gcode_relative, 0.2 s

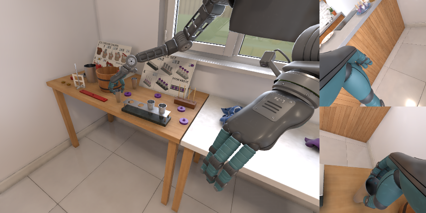R 505 -531 83, 1 0 -100, 100 -1 1, 35, tips 15 22 124, 24 71 125, 6 72 125, -10 40 64. L 480 297 337, 0 0 -100, -100 0 0, 96, tips 15 12 123, 21 -106 124, 4 -106 125, -13 -107 122. Base. Camera 694 394 562, -41 -73 -54, -89 46 6

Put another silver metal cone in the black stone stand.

T1 G91 G1 X0.0 Y0.0 Z0.0 A0.0 B0.0 C0.0 S19.7
T1 M100 (thumb) -0.8 -8.0 3.5
T1 M100 (index) 0.2 2.4 0.9
T1 M100 (middle) 0.1 1.7 1.0
T1 M100 (ring) 0.0 0.1 -2.4
